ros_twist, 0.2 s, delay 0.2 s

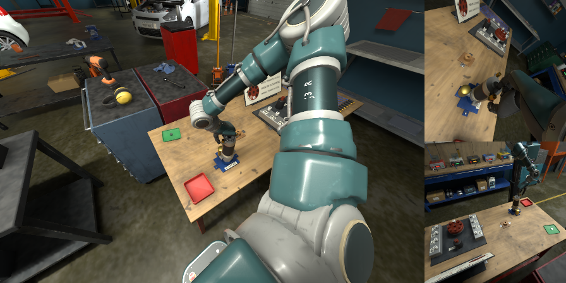R 415 -346 1060, -1 1 -100, -19 -98 -1, 13, tips 15 27 124, 15 67 125, 7 43 74, -10 40 66, -22 39 59. Base. Head -38 50. Camera 116 -51 1552, 50 -39 -77, -62 -79 0

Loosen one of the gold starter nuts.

twist: {linear: {x: 0.003, y: 0.002, z: -0.001}, angular: {x: 0.00, y: 0.00, z: 0.00}}
gripper: {position: 0.013}
thumb: {thumb_x: 0.000, thumb_y: 0.000, thumb_z: 0.000}
index: {index_x: 0.000, index_y: 0.000, index_z: 0.000}
middle: {middle_x: 0.000, middle_y: 0.000, middle_z: 0.000}
ring: {ring_x: 0.000, ring_y: 0.000, ring_z: 0.000}
little: {little_x: 0.000, little_y: 0.000, little_z: 0.000}
cmd_vel: {linear: {x: 0.000, y: 0.000}, angular: {z: 0.00}}
head: {pan: 0.00, tilt: 0.00}
